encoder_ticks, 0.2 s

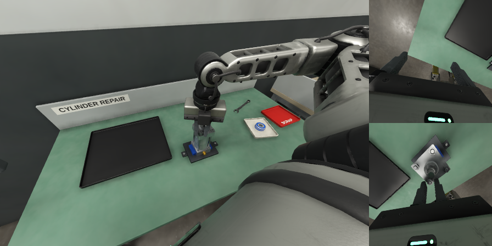R joints 110 69 -109 135 -85 85 -75, 309 -241 159, 0 0 -100, -64 -76 0, 20. L joints -31 133 36 111 123 -75 42, 395 257 253, 0 0 -100, 0 -100 0, 110. Torso joints 451. Base. Head -33 45. Camera 108 -44 476, 59 -39 -71, -54 -84 0
3296,2832,813,3587,1081,3015,1195,20,1692,3564,2457,3316,3447,1199,2523,110,451,0,0,2048,1673,2559

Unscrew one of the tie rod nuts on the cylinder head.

3293,2828,814,3582,1079,3013,1519,20,1691,3564,2457,3317,3446,1201,2523,110,452,0,0,2048,1674,2559
